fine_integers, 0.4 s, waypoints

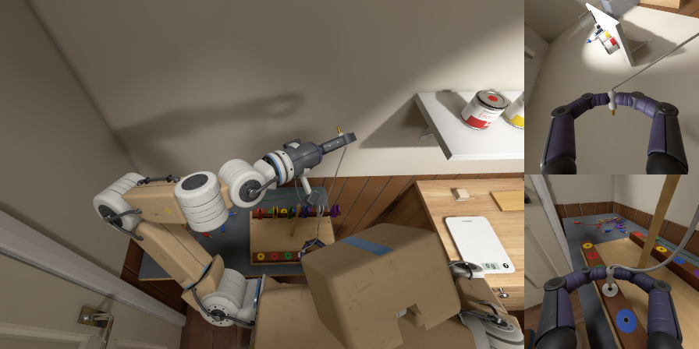R 263 92 82, 25 92 -29, 96 -27 -2, 5, tips 0 -13 129, 0 8 129. L 307 69 617, 62 -78 -9, 34 37 -86, 4, tips 0 12 129, 0 -9 129. Base. Camera -75 182 1012, 57 9 -82, 15 -99 0
26321,9179,8233,-16519,-12320,-12116,469,0,-1283,12873,0,846,12928,30698,6923,61695,-1390,18799,-14237,424,0,1184,12881,0,-900,12942,0,0,0

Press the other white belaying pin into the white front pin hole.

26298,9175,8263,-16526,-12318,-12112,0,0,490,11667,0,-1844,10891,30735,6881,61678,-1327,18837,-14268,0,0,-411,11803,0,1790,10639,63,-18,-8
